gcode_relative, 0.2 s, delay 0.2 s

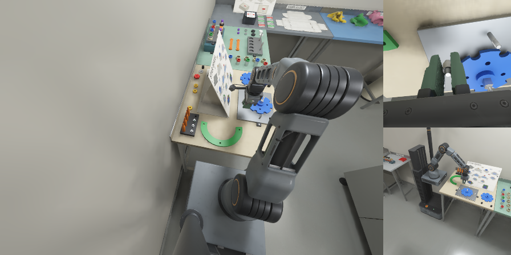R 520 -17 86, 2 -5 -100, 100 4 1, 14. Base. Head 12 60. Camera 5 180 641, 49 10 -87, 21 -98 0

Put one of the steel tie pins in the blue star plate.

G91 G1 X24.2 Y-16.0 Z-7.8 A1.2 B0.6 C-0.2 S0.2
